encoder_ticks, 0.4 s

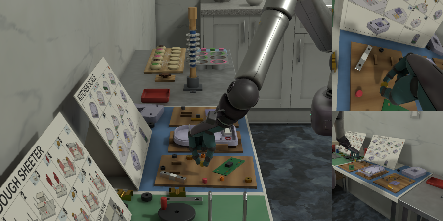R joints -47 45 18 93 -64 57 121, 414 399 49, 0 0 -100, 95 -32 0, 1, tips 15 35 124, 16 59 126, 7 44 67, -10 41 59, -21 40 54. Torso joints 637. Base. Camera 60 1636 641, 33 -89 -33, -94 -34 -2
1513,2555,2256,3103,1323,2695,3429,1,15,35,124,16,59,126,7,44,67,-10,41,59,-21,40,54,637,0,0,2048

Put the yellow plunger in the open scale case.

1654,2366,2259,3369,1136,2416,3305,0,15,43,122,17,52,123,7,44,64,-11,42,57,-21,40,53,638,0,0,2048
